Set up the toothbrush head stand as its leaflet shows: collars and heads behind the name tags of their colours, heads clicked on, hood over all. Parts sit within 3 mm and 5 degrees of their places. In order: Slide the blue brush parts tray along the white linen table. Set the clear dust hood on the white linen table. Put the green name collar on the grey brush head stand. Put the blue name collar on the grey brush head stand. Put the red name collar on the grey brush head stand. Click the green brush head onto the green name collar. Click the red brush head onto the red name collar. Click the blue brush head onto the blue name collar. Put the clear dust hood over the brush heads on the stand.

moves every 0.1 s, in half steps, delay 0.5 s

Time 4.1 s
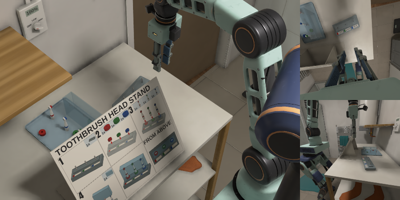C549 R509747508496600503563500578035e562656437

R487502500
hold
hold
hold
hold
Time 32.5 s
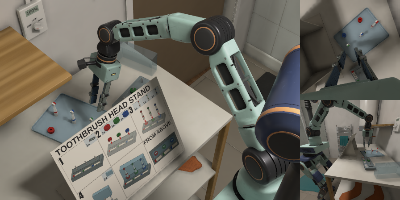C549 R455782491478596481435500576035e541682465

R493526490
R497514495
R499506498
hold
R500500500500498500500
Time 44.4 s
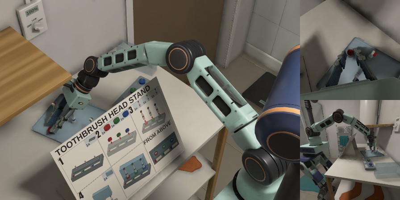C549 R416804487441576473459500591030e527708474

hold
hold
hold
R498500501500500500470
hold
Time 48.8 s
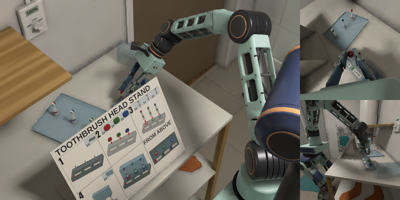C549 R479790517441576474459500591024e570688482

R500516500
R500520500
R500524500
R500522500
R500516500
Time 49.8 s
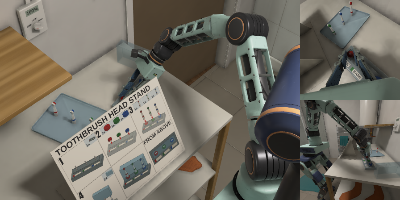C549 R479799516441576474459500591024e569693485

R500502500500500500511
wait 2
R500500500
R504492503
R512478505
R517460507502498499500
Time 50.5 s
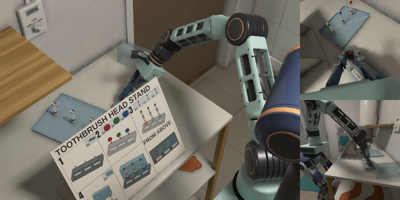C549 R479800516441576474459500591026e569693485

R517448507501494497500
R503442501502484495500
R479444490505472491500
R455456477506462490500
R437470466506456490500
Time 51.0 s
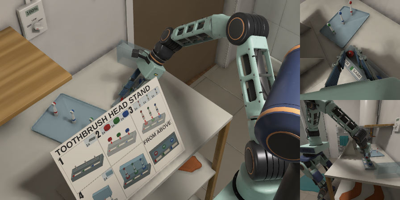C549 R480798517441576474459500591035e570692485

R431486458507452492500
R427502451506452495500
R433514450505454496500
R443524452504458498500
R454530456503462501500
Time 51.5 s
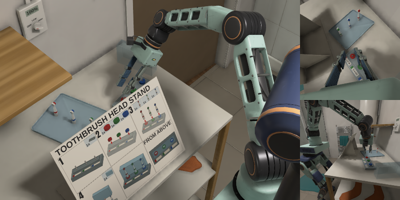C549 R478784515451580466442500582035e564688481

R465534459503468501500
R473534467500476500500
R481532471500484500500
R490528480
R495520485501498502500
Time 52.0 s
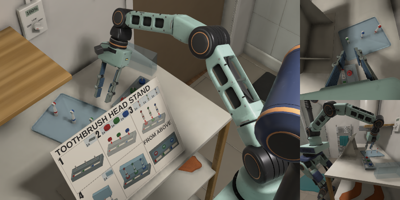C549 R460784503474585454413500549035e542702480

R496512493
R498506496500500500500
R500500500
hold
hold
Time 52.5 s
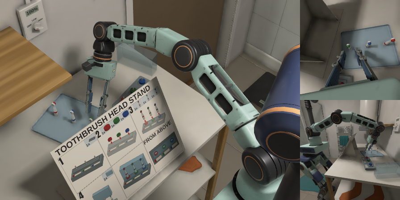C549 R453793495484585450405500531035e532711479

hold
R496512493500500500496
R494524483
R493534477
R493536477
R494534478
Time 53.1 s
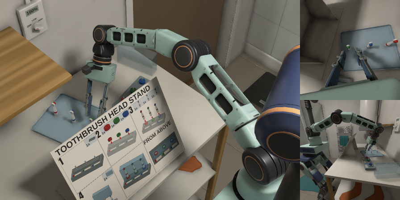C549 R453795494484585450405500531035e532711478

R494528483
R497514490
hold
hold
R500500500
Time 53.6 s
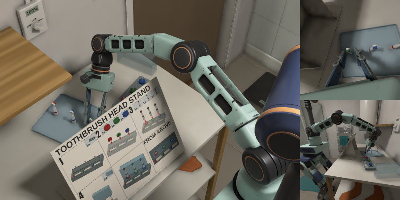C549 R451802489484585450405500531031e531712478

hold
hold
R500500500500500500469
hold
hold
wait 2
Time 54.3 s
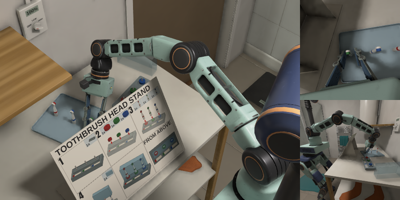C549 R450805487484585450405500531031e530713478

hold
hold
hold
R500486500
R500470500
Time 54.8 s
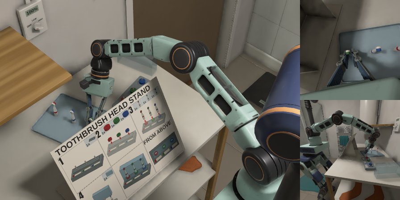C549 R450805487484585450405500531013e530713478

R502456504500504500500
R505448506502510499500
R516440514502524499500e532432489
R525438523503540496500e548416485
R533436535503552496500e562408481
R539438543503560496500
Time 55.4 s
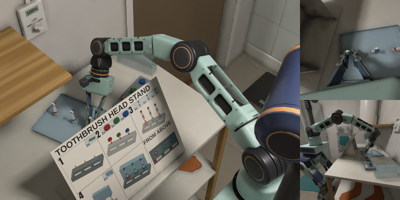C549 R450802487484585450405500531012e531711478

R547444550503566496500
R551454555501566497500
R553464559499566498500
R556472564499566498500
R558482568500568500500
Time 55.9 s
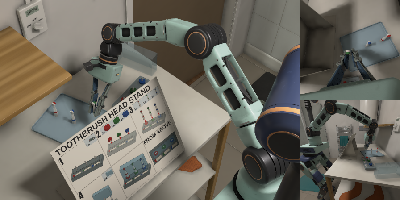C549 R455786492472587459418500557012e542692474

R559494567501566502500
R556512564499564503500
R548528557499560503500
R537540549502552504500
R530544539504544503500
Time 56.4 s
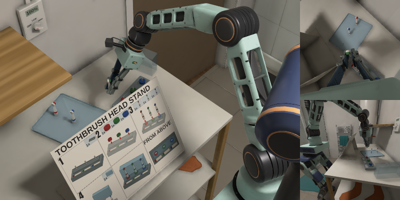C549 R470774507454588484468500595012e557673464

R522544527501532502500
R513540518500522500500
R508532512502514499500
R504524505502506499500
R503512501500502500500
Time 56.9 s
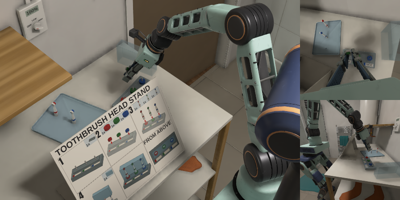C549 R483779523450586512525500597012e562667460

hold
R500500500
hold
hold
R499504498501502502500
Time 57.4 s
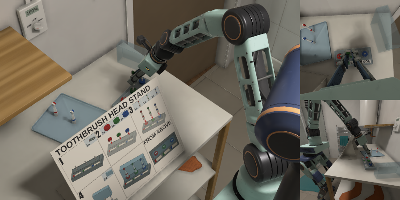C549 R487788528453585523543499590012e561670462

R499508498503502501500
R499510498503502501500
R499510498
R499512498501500502500
R500514500
R500516500
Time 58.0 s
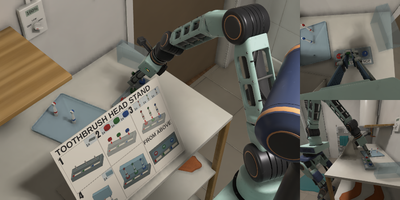C549 R487789528453585524544500590012e561670463

R500516500
R500518500
R500522500
R500522500
R500524500
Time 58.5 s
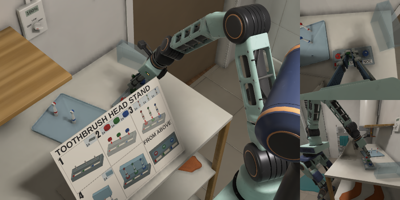C549 R487793528452584525544499590012e563672465

R500522500
hold
hold
R500506500
R500500500
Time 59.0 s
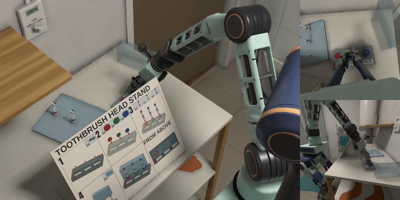C549 R487796528452584525544499590012e563673468

R500498500
hold
hold
hold
R500498500500500500518
hold
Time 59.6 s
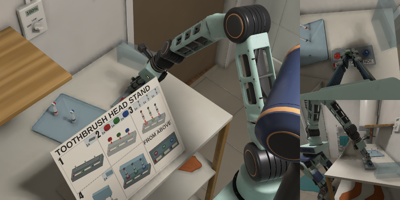C549 R487796528452584525544499590012e563674468

hold
hold
R502498499
R509484496
R516468492
R523452489499498498500
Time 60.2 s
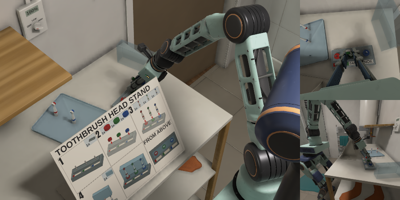C549 R487795528452584525544499590026e563673468

R523440489498496496500
R501426493497486495500
R471424496496476493500
R431444491497468495500
R400466482499464498500
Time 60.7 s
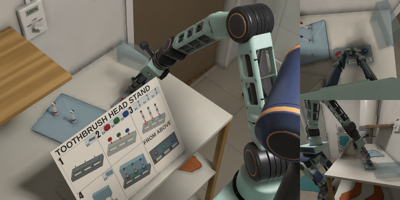C549 R489791527452584525544499590030e564671465

R385488474499468503500
R383504471500478504500e444534518
R384514468500484504500
R388520463502490504500
R393528459502492504500
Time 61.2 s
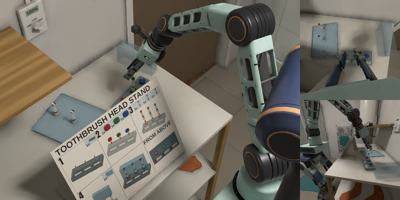C549 R482773524452587514526499597030e562665456

R398534456
R406540459499498503500
R422544463501498502500
R435546467501498502500
R445544474
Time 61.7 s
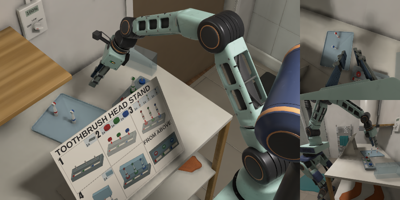C549 R450776515449586504508500600030e546675461

R458538483
R470532488500500500500
R479524494
R487518497
R495510498
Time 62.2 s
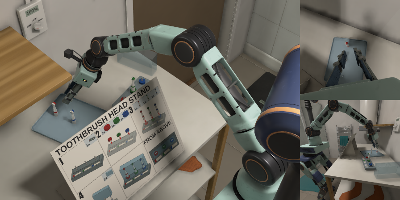C549 R428787505448585503505500600030e530686461

hold
hold
hold
hold
R493512504
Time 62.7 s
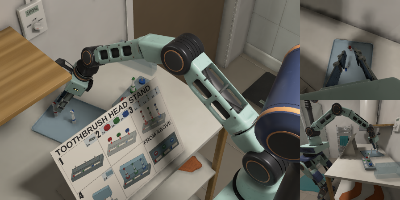C549 R421794503448585503505500600030e523694461

R487526504
R479536503
R479536502
R480534501
R483528502
R489514501
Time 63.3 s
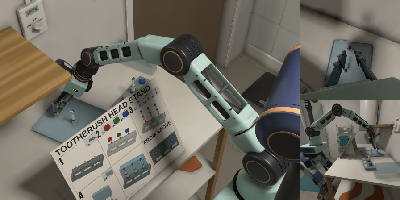C549 R420796503448585503505500600030e523695461

hold
hold
hold
hold
R500500500500500500469
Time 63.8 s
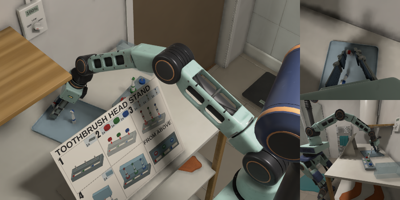C549 R415805504448585502504500600030e518704462

hold
hold
hold
hold
hold
hold
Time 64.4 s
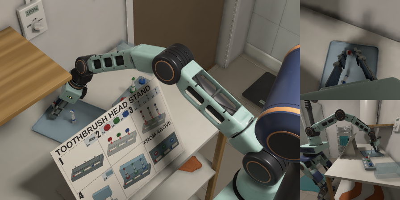C549 R415805504448585503505500600026e518704462

hold
R500488500
R501472502
R504456503499502498500
R507448505497506495500
R518442514498518487500
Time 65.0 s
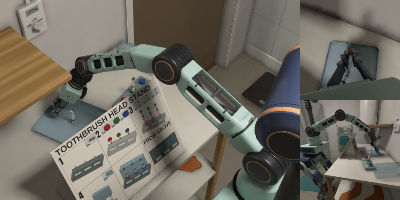C549 R415805504448585503505500600012e518704462

R529438523497528481500
R544432530495540476500
R560428535494548474500
R572428534494554478500
R581434529494558483500
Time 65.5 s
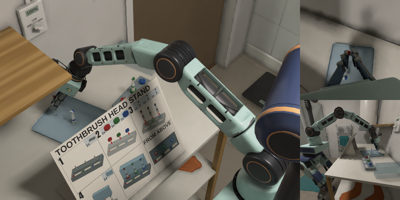C549 R416795505450587504509501600012e519700460

R587444522495564489500
R588456512496564493500
R591470504501566497500
R591488500505568502500e517450434
R588510497511568504500
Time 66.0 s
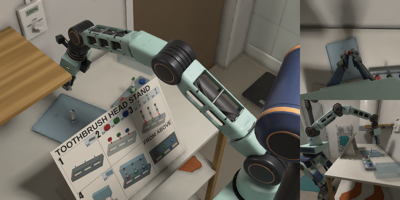C549 R431776513472595516549500587012e517691450

R583530497514564502500
R575546499516560501500
R564552500518552500500
R554554500520544499500
R545550500517536498500
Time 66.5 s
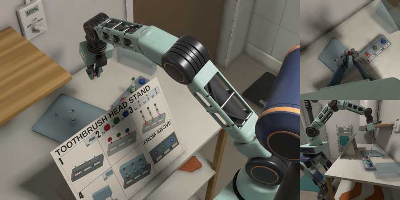C549 R455767515485595529590501543012e523677437

R535546498513528498500
R524540499510520497500
R515532499505512497500
R506522499
R502514499
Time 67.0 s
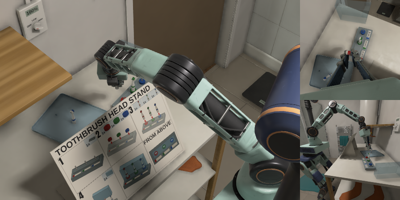C549 R473780515502588547600500495012e518676421

R500506500500500500500
hold
hold
hold
R498502501501500502500
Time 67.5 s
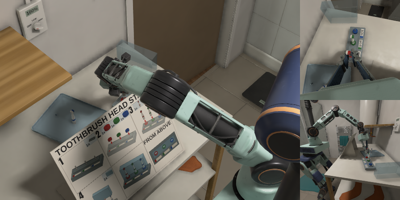C549 R478788515510585551598500482012e511684415

R498504501502500504500
R498508501502500504500
R498510501
R498512501
R500514500
R500516500
R500516500
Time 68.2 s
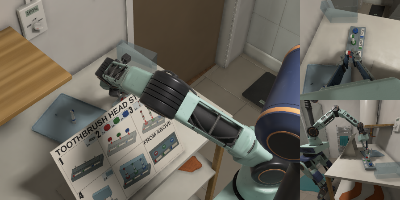C549 R478789515509585551598501482012e510684415

R500520500
R500524500
R500522500
R500524500
R500518500
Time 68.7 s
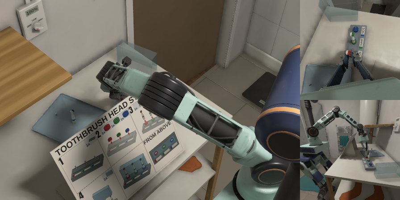C549 R478792515508585552598502482012e509686416

hold
hold
R500506500
R500498500
R500496500
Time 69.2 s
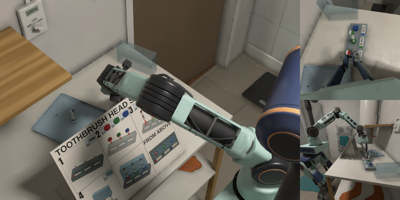C549 R478795515508585553598502482012e508687416

hold
hold
R500496500500500500519
hold
hold
hold
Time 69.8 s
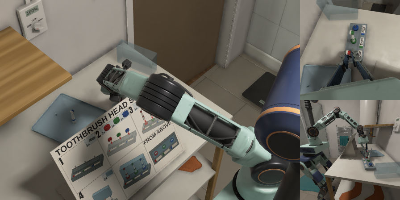C549 R478795515508585552598502482012e508687416

hold
hold
R500492496
R497476486
R495458476
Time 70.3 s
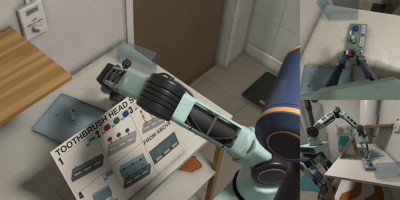C549 R478794515508585552598502482031e508687416

R491446469496500500500
R485436469487494502500
R478428477477484503500
R472426485472470502500
R468428489478452500500
R469440491486440498500
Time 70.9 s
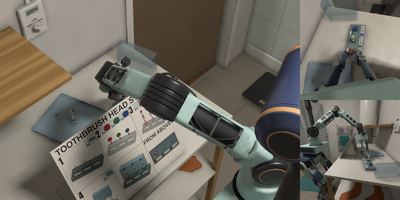C549 R477788512508585552598502482031e510684413

R471452492490434498500
R477466494493434499500
R480476496498432501500
R480484496498432501500
R482490495498432501500
